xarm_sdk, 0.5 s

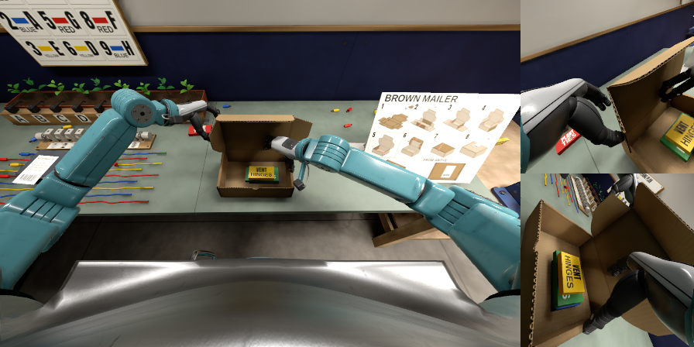R 458 -62 99, 30 3 -95, 67 71 23, 96, tips 14 -13 123, 21 106 124, 4 106 125. L 513 142 173, 0 -46 -89, -95 29 -15, 56, tips 14 -10 124, 21 -81 125, 4 -82 126. Base. Head 0 57. Camera 94 1 565, 54 0 -84, 0 -100 0
right.set_servo_cartesian([457.5, -62.3, 99.2, 166.3, 11.0, 134.0])
right.set_gripper_position(850)
right.move_thumb(14.2, -13.0, 122.7)
right.move_index(21.2, 106.0, 124.1)
right.move_middle(4.2, 106.2, 125.1)
left.set_servo_cartesian([512.9, 142.3, 172.7, -170.6, -26.0, -111.1])
left.set_gripper_position(495)
left.move_thumb(13.6, -10.4, 124.3)
left.move_index(20.9, -81.1, 125.3)
left.move_middle(4.3, -81.6, 125.6)
base.move(0.0, 0.0, 0.0)
head.move(0.0, 57.2)

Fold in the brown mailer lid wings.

right.set_servo_cartesian([458.3, -63.2, 93.5, 165.3, 10.7, 133.6])
right.move_thumb(20.2, -8.0, 124.7)
right.move_index(21.2, 105.9, 124.5)
right.move_middle(3.4, 107.6, 124.9)
left.set_servo_cartesian([502.6, 122.7, 170.2, -170.2, -33.6, -108.0])
left.set_gripper_position(124)
left.move_thumb(15.2, -28.1, 124.4)
left.move_index(20.8, -71.7, 125.6)
left.move_middle(4.3, -61.4, 125.6)
base.move(0.0, 0.1, 0.0)
